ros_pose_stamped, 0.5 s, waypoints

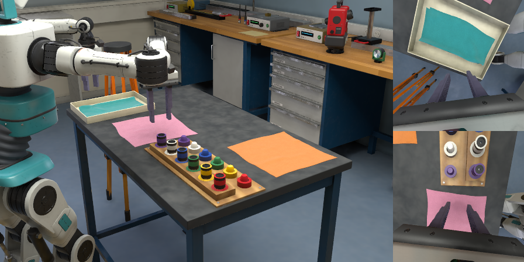R 331 -401 52, -1 0 -100, -80 60 0, 52. L 508 63 60, 0 0 -100, -100 0 0, 51. Base. Camera -933 -1235 628, 81 44 -39, 47 -88 -2
right_pose: {position: {x: 0.3313, y: -0.4015, z: 0.0521}, orientation: {x: 0.449, y: -0.894, z: 0.000, w: 0.005}}
right_gripper: {position: 0.0519}
left_pose: {position: {x: 0.5076, y: 0.0628, z: 0.0598}, orientation: {x: -0.705, y: 0.709, z: 0.002, w: 0.001}}
left_gripper: {position: 0.0513}
base: {forward: 0.0000, left: 0.0000, turn_left: 0.000}

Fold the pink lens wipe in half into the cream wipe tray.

right_pose: {position: {x: 0.3333, y: -0.4045, z: 0.0523}, orientation: {x: 0.461, y: -0.887, z: 0.002, w: 0.006}}
left_pose: {position: {x: 0.5077, y: 0.0626, z: 0.0597}, orientation: {x: -0.703, y: 0.711, z: 0.002, w: 0.002}}
